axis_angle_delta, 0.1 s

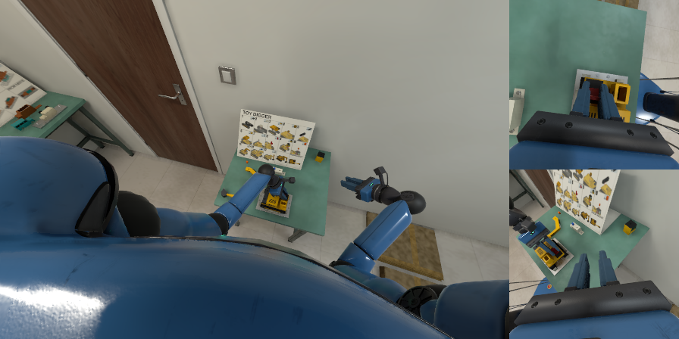R 508 -280 266, 49 58 -65, 76 -64 0, 21. L 453 -45 79, -1 -50 -87, -100 3 0, 19. Base. Camera 94 18 933, 48 13 -87, 27 -96 0

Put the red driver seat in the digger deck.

right position: 0.0 0.0 0.0
left position: -0.1 0.0 -0.1; rotation: 0.32 0.95 0.01 0.2; gripper: 3.4
base: 0.0 0.0 0.0
